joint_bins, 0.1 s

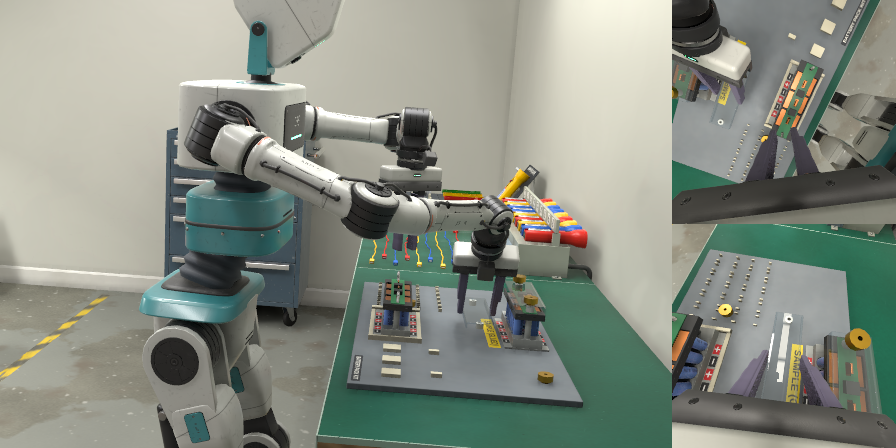R joints 69 9 -77 58 91 -67 -54, 546 62 50, -5 50 -87, 100 9 0, 57. L joints 84 24 -79 109 89 -100 31, 383 57 175, -2 -1 -100, -81 -59 2, 25. Torso joints 385. Base. Camera 495 -1704 554, -14 97 -19, 99 16 5

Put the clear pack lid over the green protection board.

129 130 128 132 128 127 131 99 128 136 129 132 129 128 140 50 130 128 128 128
